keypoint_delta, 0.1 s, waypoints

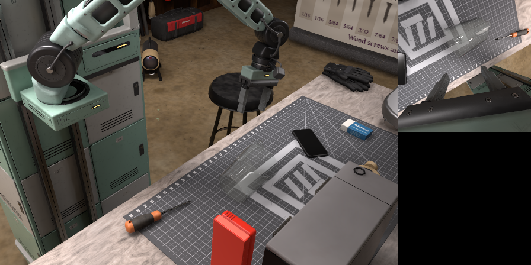R 167 593 938, -16 97 -20, -81 -25 -52, 74. Camera 819, 1 59 81, 100 -2 0

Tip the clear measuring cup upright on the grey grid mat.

R538537533485500465501474457
